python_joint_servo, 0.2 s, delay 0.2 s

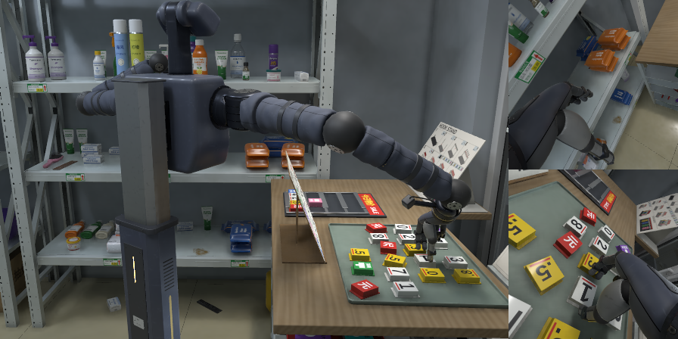R joints 96 104 -131 60 150 -61 -103, 252 -693 44, 0 0 -100, 84 55 0, 56, tips 15 11 124, 24 82 125, 6 82 126, -10 40 66, -22 39 59. L joints 25 81 8 139 81 -94 47, 384 325 329, 0 0 -100, -100 0 0, 96, tips 15 12 123, 21 -106 124, 4 -106 125, -12 -107 122, -28 -104 102. Torso joints 730. Base. Camera -928 -967 571, 79 56 -26, 58 -81 0
right.servo_j([1.682, 1.819, -2.279, 1.053, 2.620, -1.068, -1.804])
right.gripper.move(0.056)
right.move_thumb(0.015, 0.011, 0.124)
right.move_index(0.024, 0.082, 0.125)
right.move_middle(0.006, 0.082, 0.126)
right.move_ring(-0.010, 0.040, 0.066)
right.move_little(-0.022, 0.039, 0.059)
left.servo_j([0.429, 1.411, 0.143, 2.419, 1.411, -1.638, 0.815])
left.gripper.move(0.096)
left.move_thumb(0.015, 0.012, 0.123)
left.move_index(0.021, -0.106, 0.124)
left.move_middle(0.004, -0.106, 0.125)
left.move_ring(-0.012, -0.107, 0.122)
left.move_little(-0.028, -0.104, 0.102)
torso.move(0.730)
base.move(0.000, 0.000, 0.000)

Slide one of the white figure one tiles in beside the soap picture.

right.servo_j([1.732, 1.781, -2.408, 1.008, 2.709, -1.049, -1.870])
right.move_little(-0.021, 0.040, 0.059)
left.servo_j([0.426, 1.409, 0.147, 2.419, 1.410, -1.640, 0.815])
